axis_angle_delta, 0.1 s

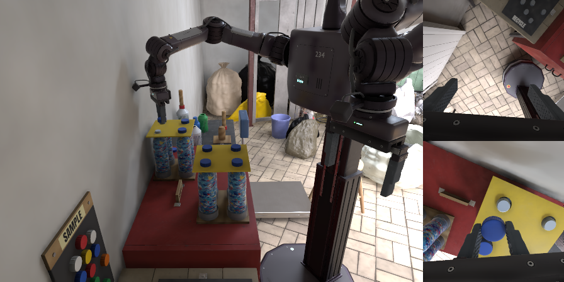R 574 -369 1193, 0 0 -100, -4 -100 0, 36. L 456 427 1308, 0 0 -100, 0 -100 0, 110. Base. Camera 903 698 1602, -42 -80 -43, -88 48 -4

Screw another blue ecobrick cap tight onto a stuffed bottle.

right position: 1.3 -1.9 0.1; rotation: 0.00 0.00 -1.00 20.9; gripper: 2.2
left position: 0.0 0.0 0.0; rotation: -0.03 -1.00 -0.04 0.1
